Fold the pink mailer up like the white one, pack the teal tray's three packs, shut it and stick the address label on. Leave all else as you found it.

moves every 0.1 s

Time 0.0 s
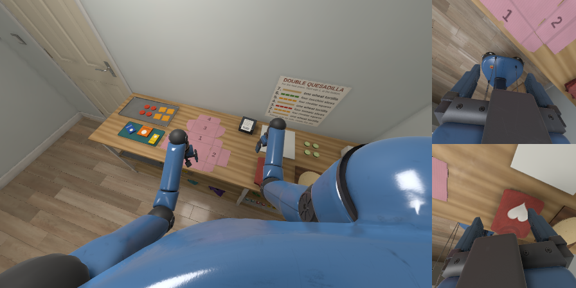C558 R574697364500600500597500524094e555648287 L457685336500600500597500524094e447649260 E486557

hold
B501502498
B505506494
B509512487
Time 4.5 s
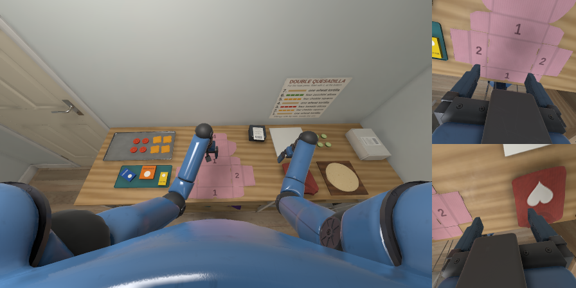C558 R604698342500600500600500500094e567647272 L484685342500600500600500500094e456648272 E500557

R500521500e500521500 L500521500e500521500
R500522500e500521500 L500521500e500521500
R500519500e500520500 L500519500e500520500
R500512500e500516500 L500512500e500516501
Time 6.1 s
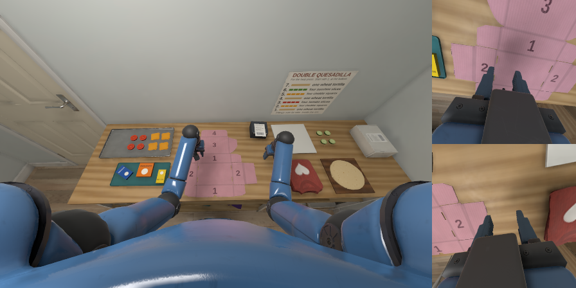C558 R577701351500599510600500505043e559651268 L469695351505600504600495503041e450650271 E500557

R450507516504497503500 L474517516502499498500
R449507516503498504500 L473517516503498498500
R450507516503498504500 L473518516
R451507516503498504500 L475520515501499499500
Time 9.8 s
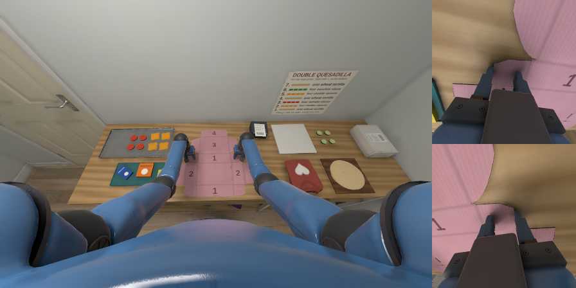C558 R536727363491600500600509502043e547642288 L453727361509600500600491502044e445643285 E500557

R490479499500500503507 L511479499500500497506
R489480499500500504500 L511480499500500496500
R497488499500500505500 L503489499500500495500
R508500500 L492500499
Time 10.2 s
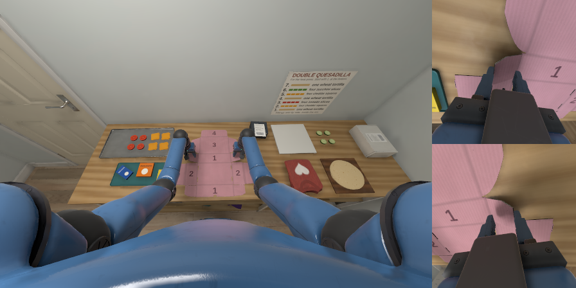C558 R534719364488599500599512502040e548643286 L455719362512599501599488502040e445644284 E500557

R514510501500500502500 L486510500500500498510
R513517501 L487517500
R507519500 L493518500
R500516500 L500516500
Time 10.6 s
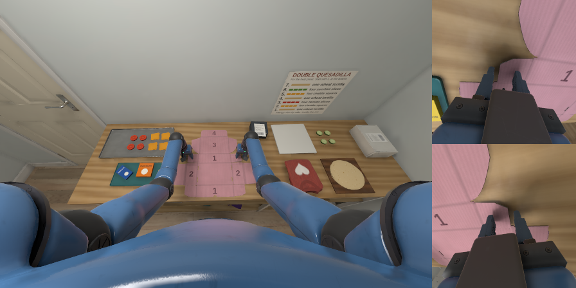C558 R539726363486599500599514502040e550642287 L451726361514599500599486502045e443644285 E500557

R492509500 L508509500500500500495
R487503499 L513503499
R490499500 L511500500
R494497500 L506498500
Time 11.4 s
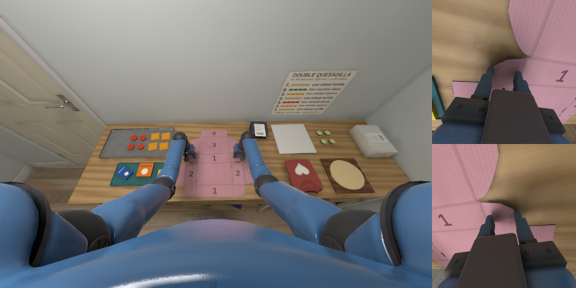C558 R535724363488599500599512502043e548643287 L455724362513599500599487502043e445644285 E500557

R485486499500500503500 L515487500500501497507
R483487499499500505500 L518487500500501496500
R482489499499500506500 L518488500500500495500
R483488500500500505500 L516488500500500495500
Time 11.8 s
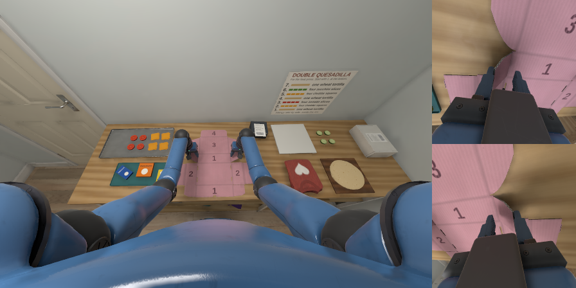C558 R528717363483599500599517502041e546643285 L461718362517599501599483502041e446645283 E500557

R482490499500500504510 L517490500500500495500
R480492499500500505500 L519492500500500495500
R479495500500500507489 L521495500500500493500
R480498500500500509500 L521498500500500492500
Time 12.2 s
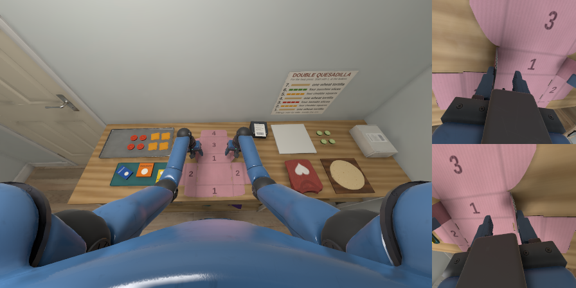C558 R520714363475597500597525502051e545643285 L470714362525597501597475502041e447645283 E500557

R480502500500500509500 L520502500500500491500
R480506499500500509500 L520505501500500491500
R482510499500500507500 L518510501500500493500
R484512499500500505500 L516513500500500494500
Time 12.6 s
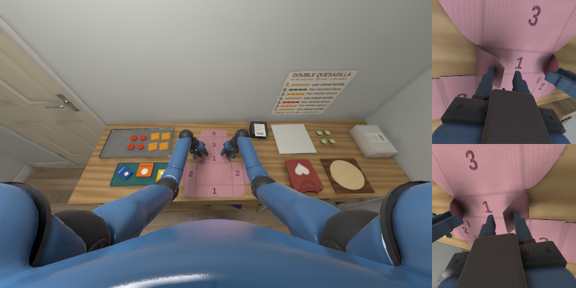C558 R511717363463593500593537502040e544643286 L478717362536593501593464502040e448644284 E500557

R486515500500500504500 L513514500500500496500
R490516500500500503500 L510515500500500497500
R494514500 L506515500
R497510500 L503510500
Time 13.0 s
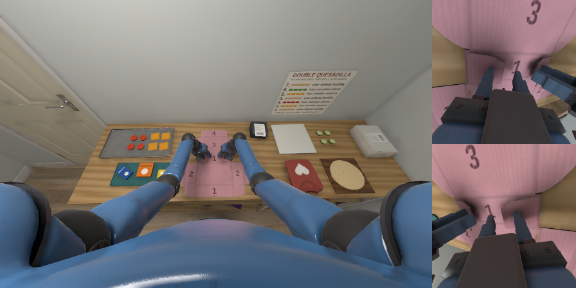C558 R507723363459591499591541502040e543641289 L483723362541591500591459502040e449642288 E500557

R500495500500500498500 L501494499500500502500
R502479499500500496500 L499480499500500504500
R505469499500500494500 L495470500500500507500
R507468500500500493500 L493468500500500508500
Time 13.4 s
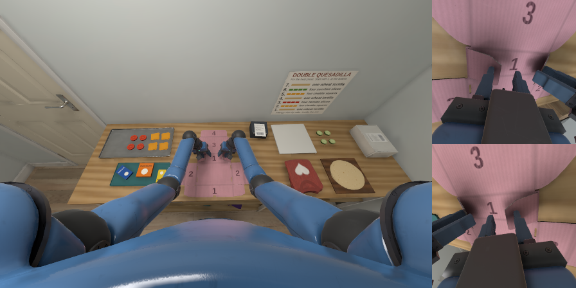C558 R508716362465594500594535502040e543642286 L482716362535594501594465502040e450644284 E500557

R504480500500500495500 L495480499500500505500
R501494500
L500500500
hold
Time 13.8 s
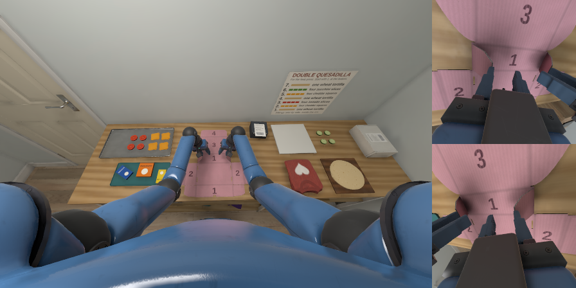C558 R509711363469595500595531502039e542643286 L481711362531595501595469502040e450644284 E500557

R502499500501500500500 L498499500501500500500
R512493498505501500500 L489494497505499500500
R522488494509503499500 L479488494509498501500
R528485488510504499500 L472485487510496502500
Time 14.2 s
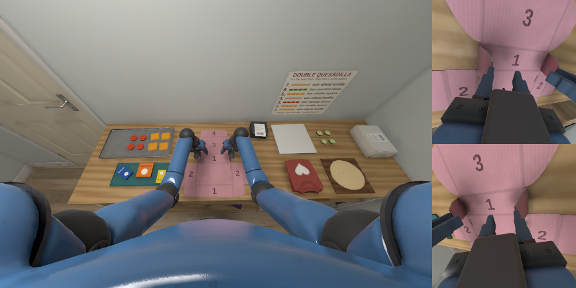C558 R514708361470595507595530502040e545647278 L476708360530595508595469501040e448647276 E500557

R531485482510504498500 L469485480510496502500
R529490472507503497500 L472490471507497503500
R527496464505502496500 L475496464504497504500
R525500460503502496500 L476499459503497504500
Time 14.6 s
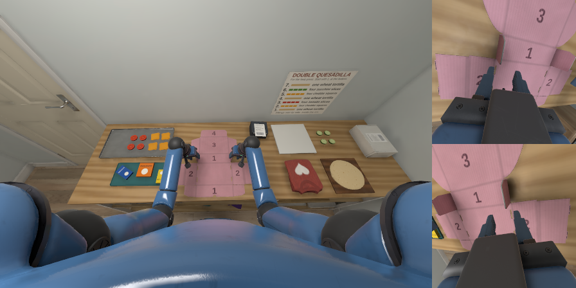C558 R527704350474595519596526501040e549653260 L464704349525595520596473503040e444653258 E500557

R524501458501502496500 L477501456501498504500
R523503456499502496500 L479504455499498505500
R520507456498502495500 L482507456497498505500
R514513457495500495500 L487513457495500504500
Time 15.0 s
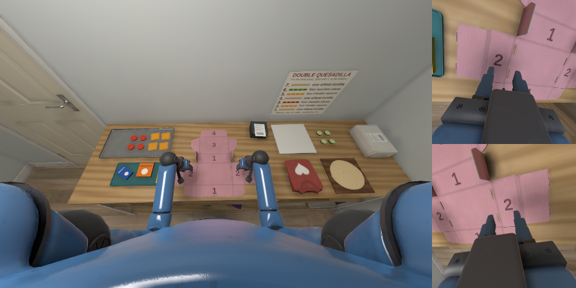C558 R536705331481596520598520498040e551655240 L454705330518596520598480506040e443655238 E500557

R508519459492498496500 L493519459493502504500
R504522463491497496500 L498522462491503504500
R502522466491496496500 L500521466491504504500
R501520470491496496500 L500520470491504504500
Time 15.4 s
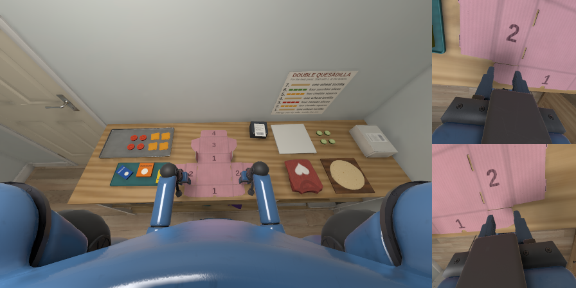C558 R539714314486599507599514500040e552654230 L452714312513599508599487504040e443654228 E500557

R501516475493497497500 L500517475492504503500
R500509485496498498500 L500509485
L500502495
hold
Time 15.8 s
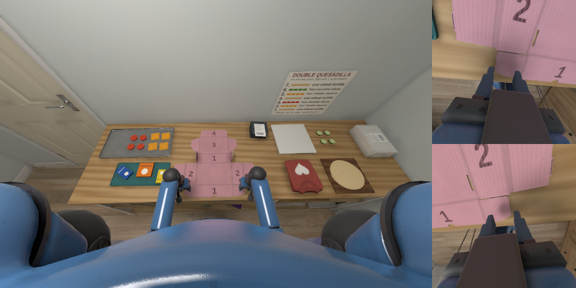C558 R539719307490599500599510502040e552654228 L452719305511599501599489501040e443654226 E500557

hold
hold
hold
hold
L501500500
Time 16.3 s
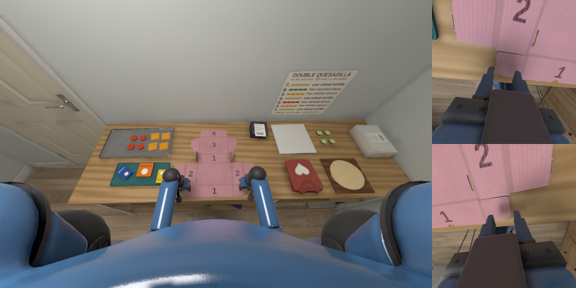C558 R539719307489599500599511502040e552654228 L452719305511599501599489502040e443654225 E500557

hold
hold
hold
R499511501 L499510500
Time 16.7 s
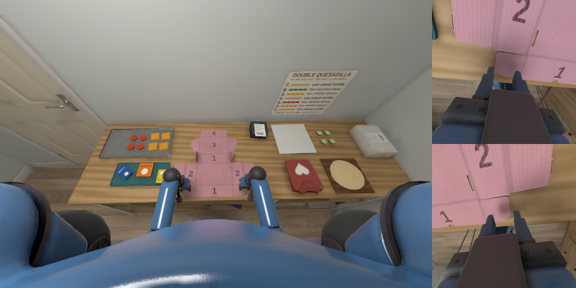C558 R539719307489599500599511502040e552654228 L453719306511599501599489502040e443654225 E500557

R499521501 L498520500499499500500
R499521501499499500500 L498521500
R499516501 L500516500
R496511500 L503511500
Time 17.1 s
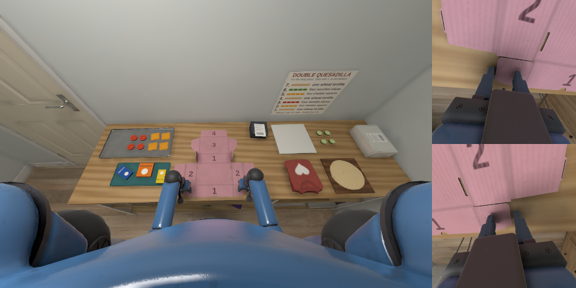C558 R538728307489599499599511503040e552654230 L452728305511599500599489503040e443654227 E500557

R494507499 L506506500
R494503499 L506503499
R493503499 L507502500
R494501499 L505500500
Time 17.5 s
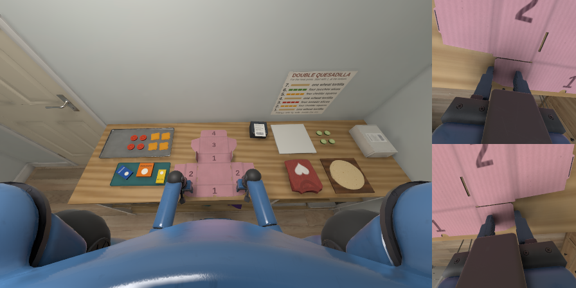C558 R537728308491600500600509503043e553654231 L454728306509600500600491503043e442654228 E500557

R494498499 L505497500
R494491499500500502500 L505490500
R493484500 L507483500
R490479499500500503507 L510480499500500497506
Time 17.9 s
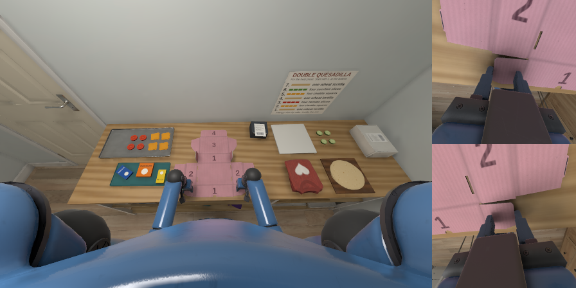C558 R536724308492600500600508502043e553654229 L455723305509600500600491503044e442654227 E500557

R489480499500500505500 L511480500500500496500
R498488500 L503488500500500495500
R508499500499499505500 L492499500500500495500
R514510500 L486510500500500498510
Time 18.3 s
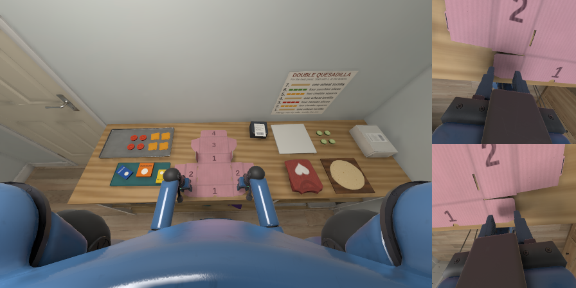C558 R537720307486599499599514503040e553654229 L454720305514599500599486503040e443654226 E500557

R513517500 L487517499
R507519500 L493519500
R500516500 L500517500
R492509500 L508510500
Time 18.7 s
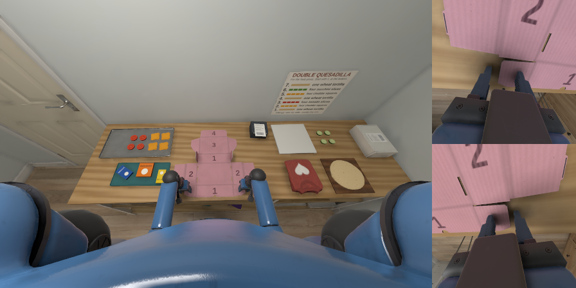C558 R539728308486599499599514503040e552654230 L452728305514599500599486503051e443654227 E500557

R487503500 L513502500500500500490
R489500499 L511500500
R494498500 L506498500
R495494500 L504494500
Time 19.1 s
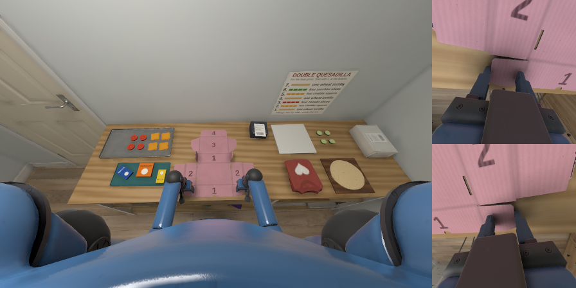C558 R536727308487599499599513503044e552654230 L455727305512599500599488503049e442654227 E500557

R494491500500500501500 L505491500
R491488499 L509488501
R489486499 L512486501
R485486499500500503500 L515486501501500497500
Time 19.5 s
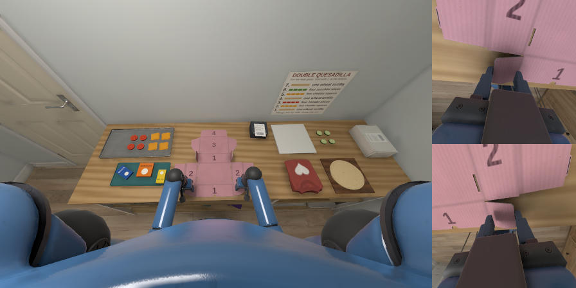C558 R534721308488599500599512502044e553654230 L457721306512599500599488503044e442654227 E500557

R483487499500500505506 L517487501501500495506
R482489499500499506500 L517488501500500495500
R483488500499500505500 L517488501500500495500
R482489499499500504500 L518490501500500495500
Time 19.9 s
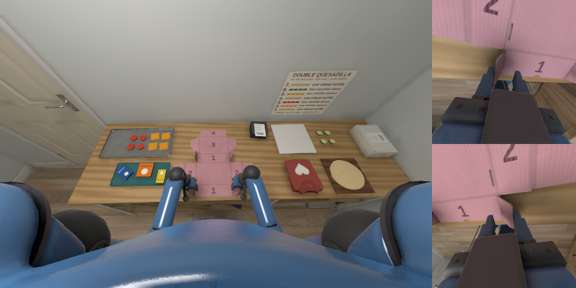C558 R526716307481598499598519502040e553654229 L465716306519598500598481502041e441654226 E500557

R480491499500500505500 L519492500500500495500
R479496499500500507500 L520494500500500493500
R480499500500500509500 L520498500500500491500
R480502500500500509500 L520502501500500491500
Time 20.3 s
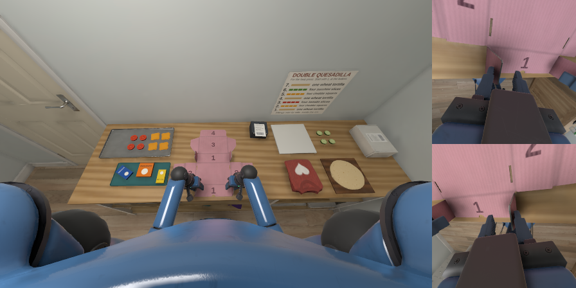C558 R517714307470596499595530502040e554654230 L473714306530595500595470502041e441654227 E500557

R480506499500500509500 L520506501500500491500
R482510499500500508500 L518510500500500493500
R484513499500500506500 L516512500500500495500
R487515500500500504500 L514514500500500496500
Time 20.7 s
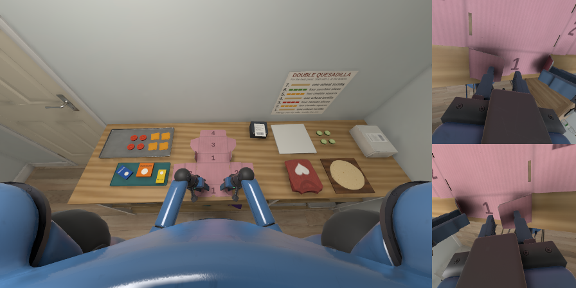C558 R509719307461592499592539502040e554654231 L481719306539592500592461502041e441654229 E500557

R490515500 L510516500500500497500
R494514500500500501500 L506515500
R497510500 L503510500
R500495500500500499500 L500494500500500501500
